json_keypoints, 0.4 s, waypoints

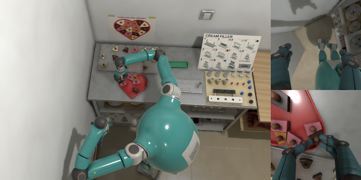R 490 -260 847, -1 1 -100, 70 71 0, 18, tips 0 -18 145, 12 17 147, -12 16 146. L 309 208 1023, 0 0 -100, 0 -100 0, 126, tips 0 75 145, 12 -74 147, -12 -74 147. Base. Camera -99 534 2661, 22 -38 -90, -86 -51 0
{"right": {"points": [490.9, -261.2, 967.3, 476.8, -273.8, 847.3, 503.1, -246.9, 847.3], "thumb": [0.0, -17.8, 145.3], "index": [11.5, 17.5, 146.8], "middle": [-11.5, 16.5, 146.4]}, "left": {"points": [308.6, 208.6, 1143.1, 308.8, 135.2, 1023.4, 308.4, 281.3, 1022.9], "thumb": [0.0, 75.1, 145.4], "index": [11.5, -74.1, 146.5], "middle": [-11.5, -74.1, 146.5]}, "base": [0.0, 0.0, 0.000]}

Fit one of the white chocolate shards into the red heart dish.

{"right": {"points": [528.1, -271.2, 991.7, 514.3, -289.3, 871.7, 540.1, -251.6, 871.7], "thumb": [0.0, -21.6, 145.3], "index": [11.5, 21.4, 146.7], "middle": [-11.5, 21.3, 146.4]}, "base": [-0.1, -0.1, 0.000]}
